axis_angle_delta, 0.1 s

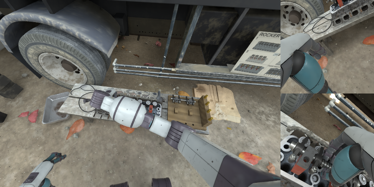R 699 160 480, 1 -5 -100, 97 -25 2, 15, tips 21 41 153, 34 77 154, 8 77 155. L 282 423 493, 0 0 -100, -100 0 0, 119, tips 21 13 152, 30 -130 154, 6 -130 154. Base. Head -6 55. Camera 258 -7 1189, 57 -6 -82, -10 -100 0

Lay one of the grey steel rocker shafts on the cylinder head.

right position: -0.1 0.0 -0.1; rotation: 0.59 -0.80 0.10 0.1; gripper: 0.0; thumb: 0.3 3.5 -1.5; index: -0.3 -1.8 -0.7; middle: -0.1 -1.8 -0.9
left position: 0.0 0.0 0.0
base: 0.0 0.0 0.0
